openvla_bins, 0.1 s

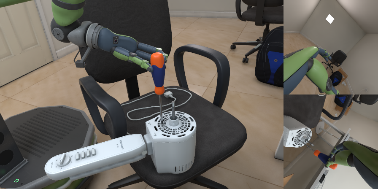R 13 -71 539, 60 51 -62, 78 -18 60, 21, tips 24 49 144, 22 87 145, 5 83 147. L -296 -662 1098, 98 21 0, -13 62 -77, 118, tips 15 27 141, 23 -110 144, 6 -110 144. Camera 987, -10 -85 -52

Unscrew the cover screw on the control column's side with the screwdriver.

129 129 126 126 108 116 13 128 128 128 128 128 128 128 128 128 128 128 128 128 128 128 255 128 128 128 128 128 128 128 128 128
